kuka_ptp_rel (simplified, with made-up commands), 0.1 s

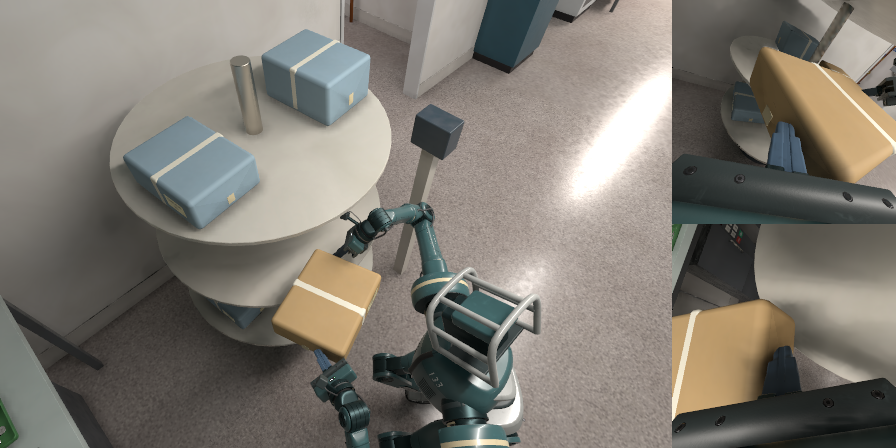R joints -15 85 58 129 -83 86 56, 381 -349 163, 66 18 -73, -17 -91 -38, 0. L joints 76 39 -54 124 -108 51 37, 435 -23 167, 42 -84 -34, -83 -51 23, 0. Torso joints 171. Camera 398 337 1266, -2 -60 -80, -100 2 0

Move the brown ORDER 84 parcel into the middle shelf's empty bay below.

R: PTP_REL {A1 -1.24, A2 -2.73, A3 1.61, A4 -2.47, A5 -0.71, A6 1.64, A7 -4.54}
L: PTP_REL {A1 0.31, A2 -4.13, A3 -2.04, A4 -2.18, A5 -3.50, A6 0.01, A7 1.86}
L: GRIP(0.9)
